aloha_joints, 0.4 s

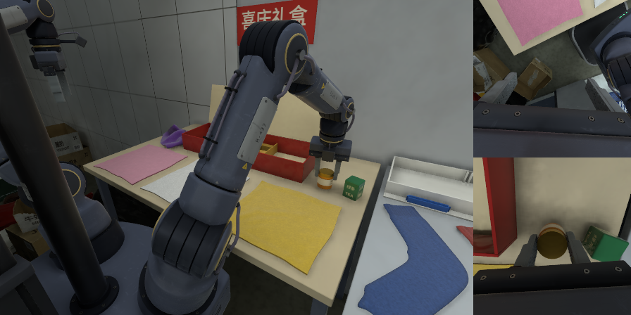R joints -8 31 -34 84 1 54 -22, 524 -379 50, 15 0 -99, -1 -100 0, 44. L joints -2 -18 -7 87 -23 107 -53, 251 379 304, 0 0 -100, -64 -77 0, 110. Torso joints 363. Base. Camera -185 -408 433, 81 39 -44, 42 -91 -3
[-0.028, -0.306, -0.124, 1.519, -0.401, 1.868, -0.917, 1.00, -0.131, 0.533, -0.597, 1.464, 0.024, 0.948, -0.388, 0.40, 0.363, 0.000, 0.000, 0.000]

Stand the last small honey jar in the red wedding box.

[-0.028, -0.307, -0.124, 1.519, -0.401, 1.868, -0.918, 1.00, -0.183, 0.465, -0.610, 1.365, -0.017, 1.116, -0.353, 0.29, 0.363, 0.000, 0.000, 0.000]
